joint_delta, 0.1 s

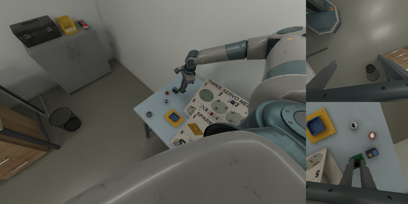R joints 82 66 -113 103 -102 61 -34, 516 -460 115, 1 -1 -100, 96 -28 1, 19. L joints -17 109 18 110 107 -84 25, 465 529 434, 0 0 -100, 0 100 0, 128. Torso joints 889. Base. Head -25 57. Camera 117 -29 781, 49 -23 -84, -43 -90 0

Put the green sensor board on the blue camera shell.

R479509492649411519660481 L497501501499500502499500 B500500500 E500500
